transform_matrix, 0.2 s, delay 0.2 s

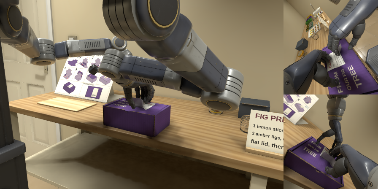R 425 -11 110, 33 1 -94, 94 2 33, 34, tips 15 25 124, 21 75 126, 4 74 127, -12 69 122, -27 71 109. L 503 26 101, -6 6 -100, -8 99 6, 71, tips 15 -3 124, 21 -91 125, 5 -88 125, -12 -91 122, -28 -92 108. Base. Camera -258 -387 329, 86 45 -23, 46 -89 2
right matrix: -0.026 0.942 0.335 0.425 1.000 0.023 0.012 -0.011 0.004 0.335 -0.942 0.110; gripper: 0.034; thumb: 0.015 0.025 0.124; index: 0.021 0.075 0.126; middle: 0.004 0.074 0.127; ring: -0.012 0.069 0.122; little: -0.027 0.071 0.109
left matrix: -0.994 -0.085 -0.062 0.503 -0.088 0.995 0.056 0.026 0.057 0.062 -0.996 0.101; gripper: 0.071; thumb: 0.015 -0.003 0.124; index: 0.021 -0.091 0.125; middle: 0.005 -0.088 0.125; ring: -0.012 -0.091 0.122; little: -0.028 -0.092 0.108
base: 0.000 0.000 0.000

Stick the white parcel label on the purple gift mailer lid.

right matrix: -0.180 0.953 0.242 0.411 0.984 0.173 0.047 -0.033 0.002 0.247 -0.969 0.131; gripper: 0.037; thumb: 0.015 0.020 0.124; index: 0.021 0.072 0.125; middle: 0.004 0.072 0.124; ring: -0.012 0.074 0.122; little: -0.027 0.075 0.109
left matrix: -0.993 -0.089 -0.081 0.502 -0.097 0.990 0.098 0.030 0.071 0.105 -0.992 0.089; gripper: 0.079; index: 0.021 -0.090 0.125; middle: 0.002 -0.103 0.128
